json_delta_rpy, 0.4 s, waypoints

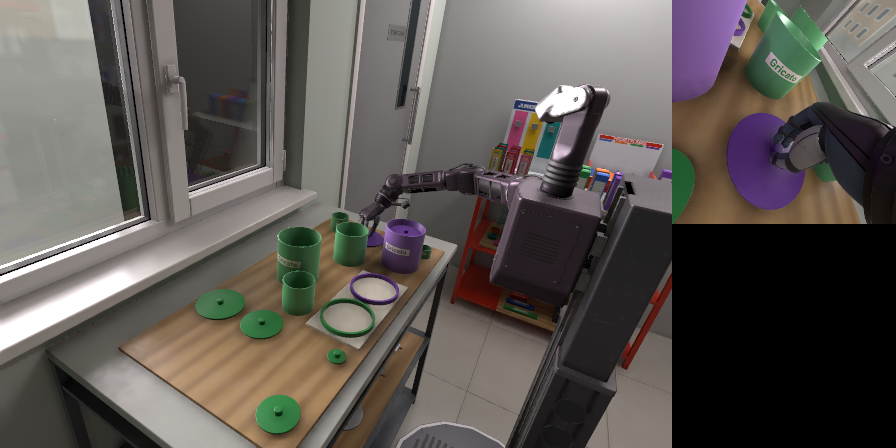R 571 -253 33, 3 7 -100, 42 91 8, 14, tips 13 26 105, 20 52 106, 5 53 106, -8 34 56, -18 33 50. Base. Camera 66 904 667, 43 -79 -43, -85 -52 9

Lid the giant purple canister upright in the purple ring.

{"arm": {"position": {"x": 0.0, "y": 0.0, "z": -2.0}, "rotation": {"roll": -0.3, "pitch": 0.2, "yaw": -0.2}, "grip": 0.00, "thumb": {"thumb_x": 0.4, "thumb_y": 11.5, "thumb_z": -3.1}, "index": {"index_x": -1.0, "index_y": -7.9, "index_z": -2.2}, "middle": {"middle_x": -0.4, "middle_y": -6.5, "middle_z": -2.6}, "ring": {"ring_x": 0.0, "ring_y": 0.0, "ring_z": -1.4}, "little": {"little_x": 0.5, "little_y": 0.1, "little_z": -0.7}}, "base": {"forward": 0.0, "left": 0.4, "turn_left": 0.0}}
